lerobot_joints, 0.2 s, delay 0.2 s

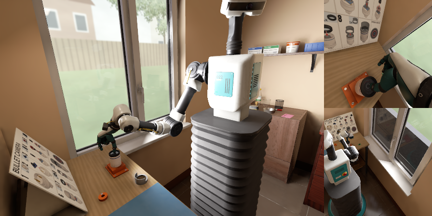R joints 21 12 95 -20 -96 54, 491 -388 109, 1 0 -100, 47 -88 0, 42, tips 14 7 124, 15 85 126, 7 44 74, -10 40 66, -22 39 60. Torso joints 389. Base. Camera 742 326 520, -64 -72 -28, -74 68 -5
{"j1.pos": 21.5, "j2.pos": 11.9, "j3.pos": 95.4, "j4.pos": -20.1, "j5.pos": -95.8, "j6.pos": 54.0, "grip.pos": 44, "thumb_x.pos": 14.5, "thumb_y.pos": 7.2, "thumb_z.pos": 124.0, "index_x.pos": 14.6, "index_y.pos": 85.4, "index_z.pos": 125.6, "middle_x.pos": 6.6, "middle_y.pos": 44.0, "middle_z.pos": 74.1, "ring_x.pos": -10.3, "ring_y.pos": 40.2, "ring_z.pos": 66.4, "little_x.pos": -21.6, "little_y.pos": 38.9, "little_z.pos": 59.7, "t1.pos": 389.4, "forward.pos": 0.0, "left.pos": 0.0, "turn_left.pos": 0.0}

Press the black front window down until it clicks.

{"j1.pos": 20.8, "j2.pos": 11.6, "j3.pos": 94.8, "j4.pos": -20.7, "j5.pos": -94.7, "j6.pos": 54.2, "grip.pos": 43, "thumb_x.pos": 15.3, "thumb_y.pos": 9.0, "thumb_z.pos": 124.9, "index_x.pos": 14.7, "index_y.pos": 85.2, "index_z.pos": 125.6, "middle_x.pos": 6.6, "middle_y.pos": 44.0, "middle_z.pos": 74.2, "ring_x.pos": -10.3, "ring_y.pos": 40.2, "ring_z.pos": 66.3, "little_x.pos": -21.4, "little_y.pos": 38.7, "little_z.pos": 59.8, "t1.pos": 388.8, "forward.pos": -0.1, "left.pos": -0.1, "turn_left.pos": 0.0}
